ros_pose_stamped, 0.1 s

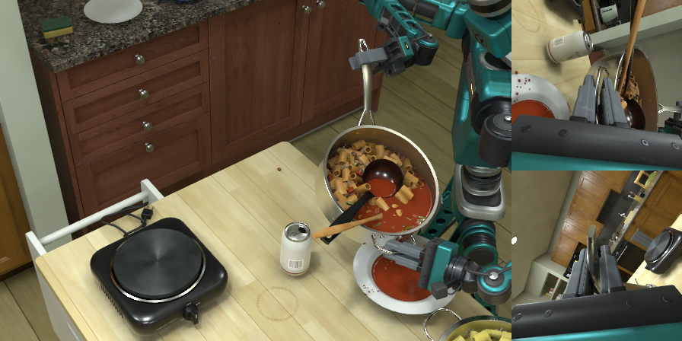R 365 91 373, 72 66 20, 52 -33 -79, 14. L 260 448 165, 90 -41 -15, -7 -48 87, 11. Camera 417 1428 1241, 9 -73 -67, -99 -15 2
right_pose: {position: {x: 0.3653, y: 0.0913, z: 0.3731}, orientation: {x: -0.630, y: 0.061, z: -0.520, w: 0.574}}
right_gripper: {position: 0.0143}
left_pose: {position: {x: 0.2602, y: 0.4478, z: 0.1647}, orientation: {x: 0.718, y: 0.244, z: 0.474, w: 0.448}}
left_gripper: {position: 0.0115}

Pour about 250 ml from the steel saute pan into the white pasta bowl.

right_pose: {position: {x: 0.3682, y: 0.0838, z: 0.3628}, orientation: {x: -0.618, y: 0.082, z: -0.512, w: 0.592}}
right_gripper: {position: 0.0005}
left_pose: {position: {x: 0.2609, y: 0.4435, z: 0.1741}, orientation: {x: 0.733, y: 0.232, z: 0.469, w: 0.435}}
left_gripper: {position: 0.0000}
